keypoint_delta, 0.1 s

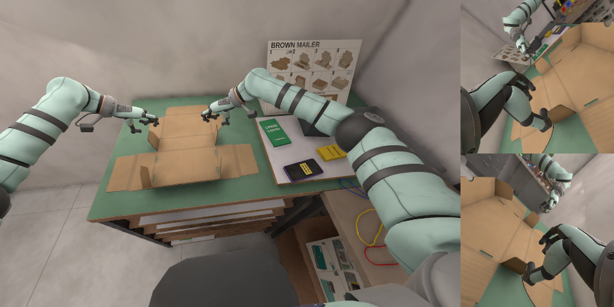R -46 400 430, -21 98 0, -98 -21 2, 28, tips 13 11 90, 13 67 91, 5 37 62. L -279 402 397, 20 98 6, -93 21 -32, 28, tips 13 -11 90, 13 -67 92, 5 -37 62. Base. Head -8 44. Camera 502, 2 80 59, 100 -2 0

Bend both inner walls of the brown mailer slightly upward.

R526508487504501500495499500t499499500i500501500m500500500 L478508480504499500496501497t500500500i500500500m500500500 B500500500 E500500
